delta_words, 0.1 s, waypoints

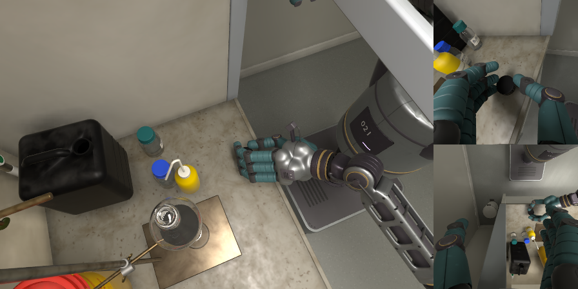R 142 364 591, 0 100 0, 37 0 -93, 202, tips 0 -119 232, 37 116 235, 0 116 235, -37 116 235. L 92 824 316, -74 56 38, 63 35 69, 37, tips 0 34 231, 37 -30 234, 0 -31 234, -37 -36 235. Camera 1786, -1 93 38, 100 2 0

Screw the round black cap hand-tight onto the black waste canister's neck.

R right 0 L right 0 tipaway 0 close 14t500496499i500500500m500500500r500506498
